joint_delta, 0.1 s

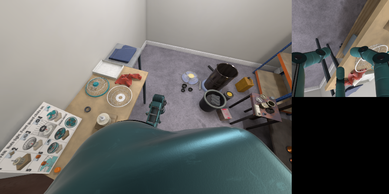R joints 43 5 99 -12 -103 -86, 359 -201 131, 38 29 -88, 67 57 47, 46, tips 0 -31 153, 27 16 153, -27 16 153. Torso joints 843. Base. Camera 91 -31 920, 44 -21 -87, -44 -90 0

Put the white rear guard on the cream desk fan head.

R501497505500499499500i501500500m500500500 B547502564
